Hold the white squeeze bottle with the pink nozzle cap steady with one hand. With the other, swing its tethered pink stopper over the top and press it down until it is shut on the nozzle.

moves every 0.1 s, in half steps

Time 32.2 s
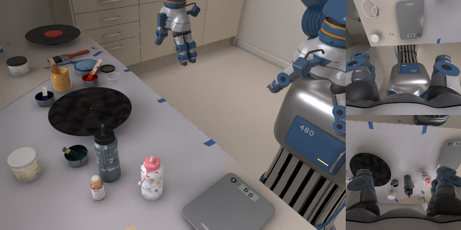C539 R503578426500600500560500420114t500428616i515570617m485570617e567499460 L565565346500600500440500580114t500572616i515429617m485429617e639491359

hold
R502508494496508502500 L488506499499508504500
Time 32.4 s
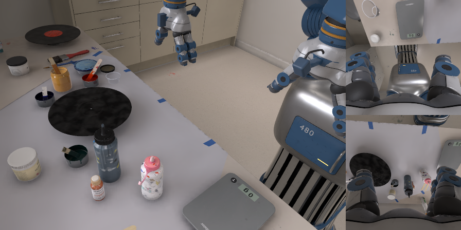C539 R503578425500600500559500420114t500428616i515570617m485570617e567499460 L564565346499600500441500581114t500572616i515429617m485429617e639491359

R503524485491520503500 L469518496501518510500
R501538477485532504500 L448532494500530514500
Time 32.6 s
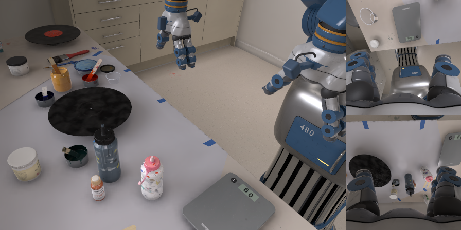C539 R503581423498600495551497414114t500428616i515570617m485570617e567499460 L560568346495600500448497585114t500572616i515429617m485429617e637492358

R501550469478542504500 L432540493498540521500
R503554466473546504500 L426544492496544524500
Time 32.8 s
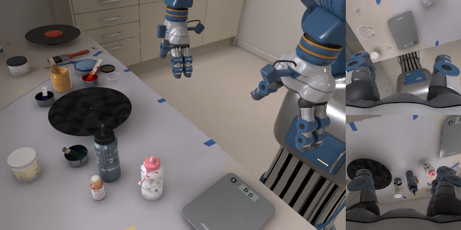C539 R503587420495599487536489407114t500428616i515570617m485570617e567500461 L552573345487599501463494593114t500572616i515429617m485429617e633495356

R503554466473548504500 L429542491493544524500
R503552466473548501500 L432540493491544525500
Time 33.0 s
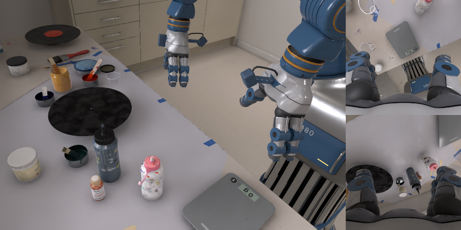C539 R503593416491597478519480404114t500428616i515570617m485570617e566500461 L544577344479598501479495598114t500572616i515429617m485429617e629498354

R502550468472546498500 L432540493491544525500
R501548469471546497500 L435540493488544526500
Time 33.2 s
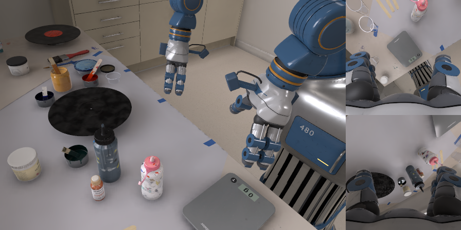C539 R503599412487595470502470405114t500428616i515570617m485570617e565502461 L537582343470596502496497600114t500572616i515429617m485429617e626502352

R501548469470544494500 L438538492487542527500
R503546471469544492500 L441536494485542526500
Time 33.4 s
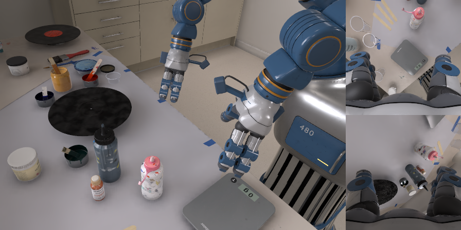C539 R504604409484591462485460410114t500428616i515570617m485570617e562504462 L530586342462592502512503599114t500572616i515429617m485429617e623506350

R501544469468542491500 L444534494483542525500
R501544469466540489500 L446534495481540526500
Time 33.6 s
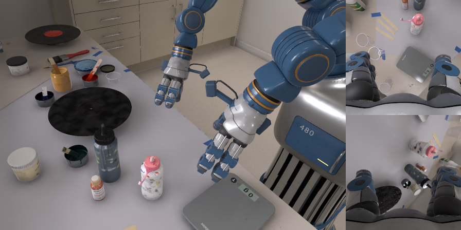C539 R504609405481587454469450419114t500428616i515570617m485570617e560508464 L524590342454589503527511596114t500572616i515429617m485429617e621510347

R502542472466540487500 L447534496478540526500
R501538474466540487500 L450530496478538526500
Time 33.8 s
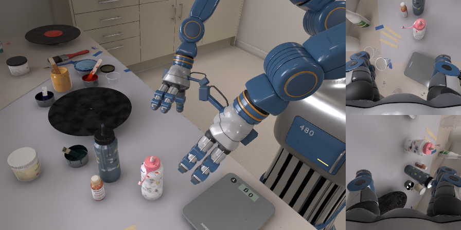C539 R504614402478581446454443432114t500428616i515570617m485570617e556513468 L518594341446584503540522589114t500572616i515429617m485429617e618515345

R499538473465538484500 L453528495475536527500
R499536473464536481500 L456528497475536527500
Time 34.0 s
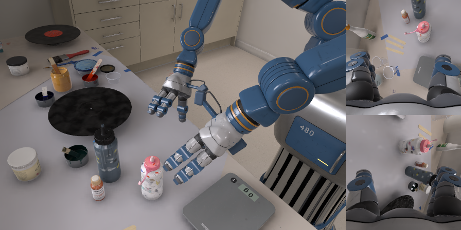C539 R504618399475576440441439448114t500428616i515570617m485570617e552520473 L513597341439579503549535580114t500572616i515429617m485429617e616519343

R498534474463534480500 L458528498473536526500
R497532476461534479500 L461526498471534526500
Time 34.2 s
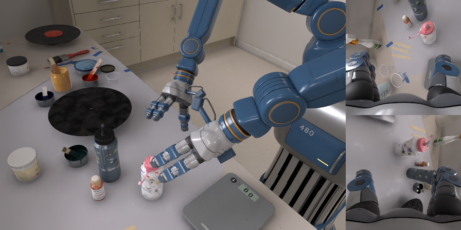C539 R503622396472569433430438465114t500428616i515570617m485570617e550530480 L509600340432573504555547569114t500572616i515429617m485429617e615524341

R497530476461532479500 L463526497470532528500
R497530476461530476500 L466524497468530527500
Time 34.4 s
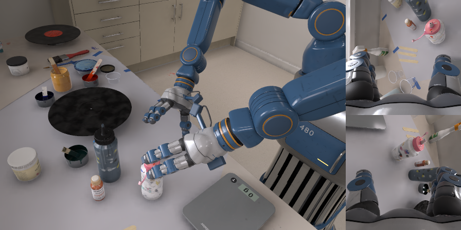C539 R503626394470562427421441483114t500428616i515570617m485570617e548543487 L504603340425566504557561555114t500572616i515429617m485429617e613528340

R496528478461528476500 L469522499466528526500
R496526478459526475500 L472522498466528526500
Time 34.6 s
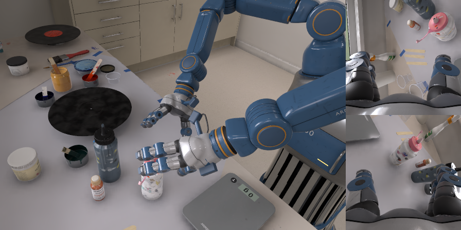C539 R503628392468556424416446496114t500428616i515570617m485570617e548556492 L502605340421561504556570544114t500572616i515429617m485429617e611532340

R496526481458524472500 L472520498466526526500
R496524481459522471500 L475520498465524524500
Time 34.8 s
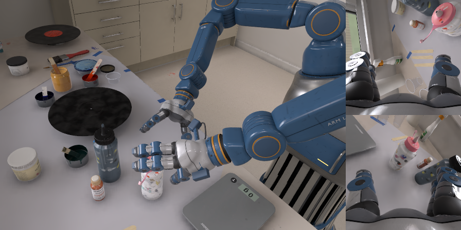C539 R502632389466545418410459515114t500428616i515570617m485570617e551570496 L498608339415552505552582525114t500572616i515429617m485429617e609536340

R496522481459520471500 L478516500462522525500
R496520481459518471500 L480514501461520527500
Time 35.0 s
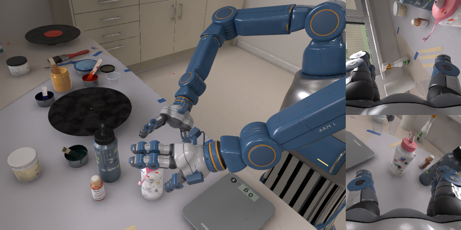C539 R501634387464536414408473527114t500428616i515570617m485570617e554582497 L496610339411545505545589508114t500572616i515429617m485429617e606539343

R495520482458516470500 L481514499461518527500
R496516485464514474500 L487512498466514523500
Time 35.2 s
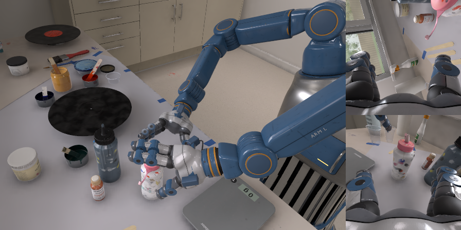C539 R501636385463529412407485534114t500428616i515570617m485570617e557593496 L494611340408538505538592495114t500572616i515429617m485429617e604542347

R497512486473510479500 L491508499474510517500
R500506493483504486500 L497504501485506512500
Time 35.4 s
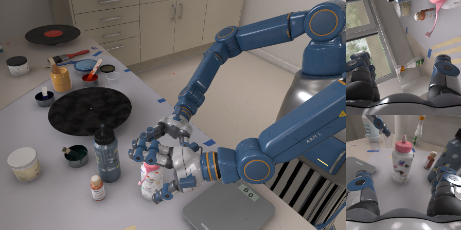C539 R500638383462522410408499539114t500428616i515570617m485570617e560599494 L493613339405532506531594482114t500572616i515429617m485429617e602544348

L500502500
hold
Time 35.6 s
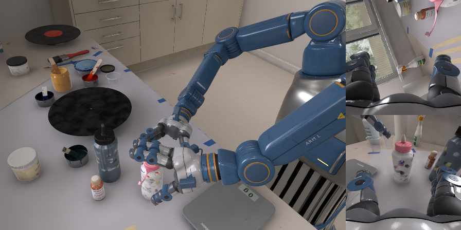C539 R500638383462521410408500539114t500428616i515570617m485570617e560600494 L493613339405531506529594481114t500572616i515429617m485429617e602545348

hold
R499500497 L500500500
R494510484t500505500i500494500m500494500 L495504504
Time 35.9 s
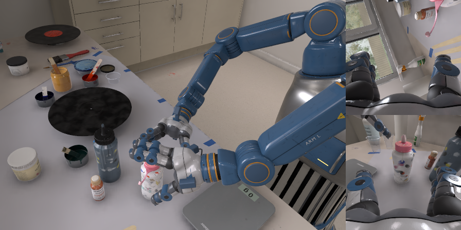C539 R500638383462521410408500539114t500428616i515570617m485570617e560600494 L493613339405531506529594481114t500572616i515429617m485429617e602546348

R491520467t500511500i500488500m500488500 L490510508
R487522458t500511500i500489500m500489500 L486512510
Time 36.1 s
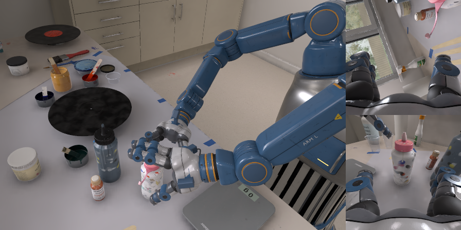C539 R499640380462521410408500539109t500433617i515565618m485565618e559602490 L492614340405531505529594481114t500572616i515429617m485429617e601547349

R483520453t500510499i500490499m500490499 L485514512
R480516451t500510499i500490499m500490499 L484512513
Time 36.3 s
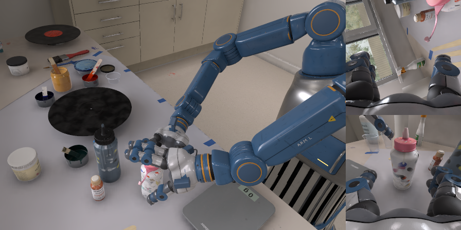C539 R497642375462521410408500539095t500440616i515558618m485558618e557604485 L490616341405531506529594481114t500572616i515429617m485429617e600550350

R480514451t500511500i500489500m500489500 L484512513
R483510460t500511500i500488500m500488500 L482510512
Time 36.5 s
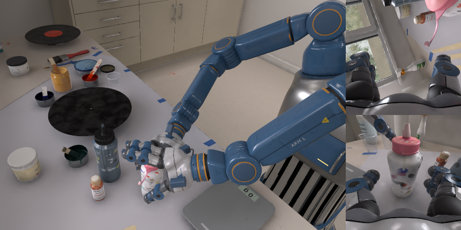C539 R495644369462521410408500539084t500446616i515552617m485552617e555605478 L488617343405531506529594481114t500572616i515429617m485429617e599552351

R490506472t500512500i500488500m500488500 L482510512
R496502488t500511500i500488500m500488500 L482510512
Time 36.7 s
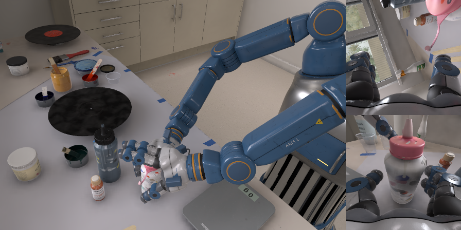C539 R494645365462521410408500539071t500452616i515545618m485545618e555605474 L486618344405531505529594481114t500572616i515429617m485429617e598555353

Rt500512500i500489500m500489500 L484510513
Rt500502500i500498500m500498500 L485506512
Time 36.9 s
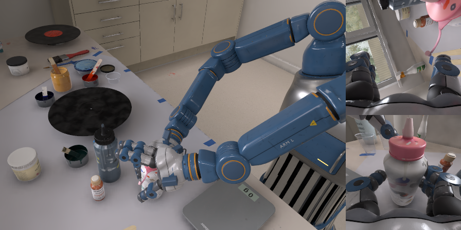C539 R493645365462521410408500539058t500458616i515539618m485540618e555606474 L484620345405531506529594481114t500572616i515429617m485429617e598558354

Rt500502499i500498499m500498499 L487504508
Rt500505499i500496499m500496499 L494504506
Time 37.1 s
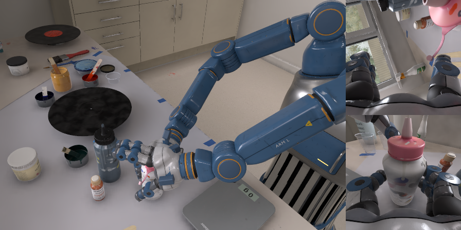C539 R493645365462521410408500539058t500459616i515539618m485540618e555606474 L482620346405531505529594481114t500572616i515429617m485429617e597560355

Rt500508498i500494499m500494499
Rm500494499
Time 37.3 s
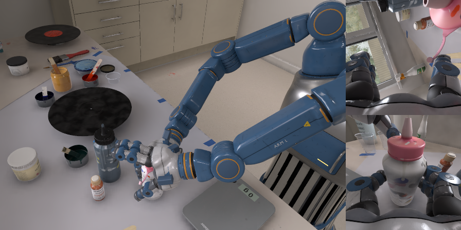C539 R493645365462521410408500539056t500460616i515538617m485539617e555606474 L482620346405531505529594481114t500572616i515429617m485429617e597561355

Rt500510498i500492499m500491499
Rt500509498m500491498
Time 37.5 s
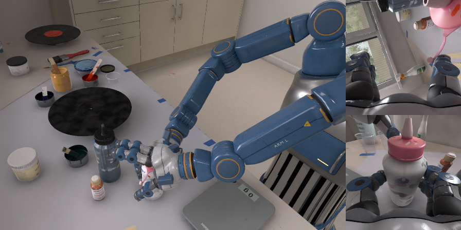C539 R494645365462521410408500539055t500461615i515538617m485539617e555606474 L482620346405531505529594481114t500572616i515429617m485429617e597561355

Ri500492498
Rm500491498
R499498502
hold
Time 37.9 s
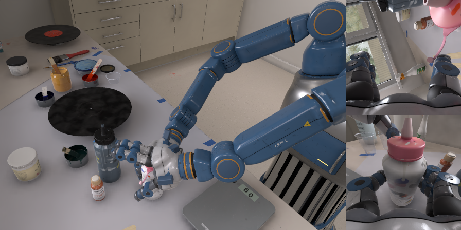C539 R493645365462521410408500539054t500461615i515537617m485538617e554605474 L482620346405531505529594481114t500572616i515429617m485429617e597561355

hold
R502498501
hold
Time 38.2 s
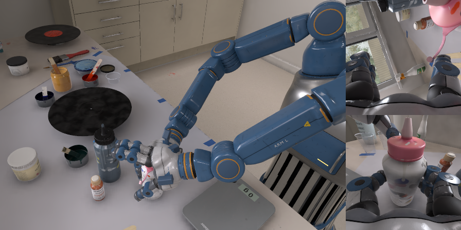C539 R493645365462521410408500539054t500461615i515537617m485538617e554605474 L482620346405531505529594481114t500572616i515429617m485429617e597561355

L503494507
L507486514
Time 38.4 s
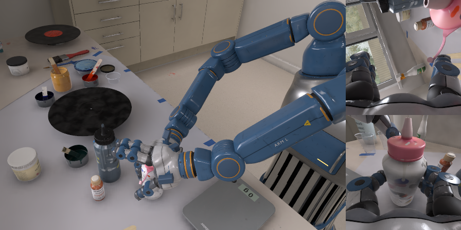C539 R493645365462521410408500539054t500461615i515537617m485538617e554605474 L482620347405531505529594481114t500572616i515429617m485429617e597560355

L509476516
L507470512
